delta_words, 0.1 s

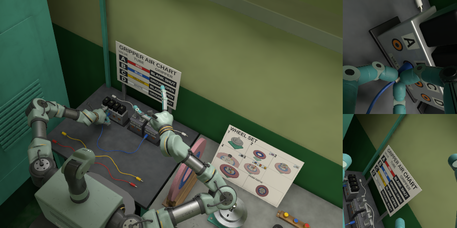R 28 1046 923, -30 7 95, 94 -13 31, 142, tips 0 -82 147, 71 41 147, -71 41 147. L -245 1585 1271, 33 68 65, 31 -73 61, 7, tips 0 9 129, 11 -6 132, -11 -7 132. Base. Camera 1637, 7 77 64, 100 -9 0

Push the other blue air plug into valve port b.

R right 1 down 1 away 2 tipaway 0 L left 2 down 1 near 3 tipaway 0 close 7t500499499i490505494m509506494 B500500500
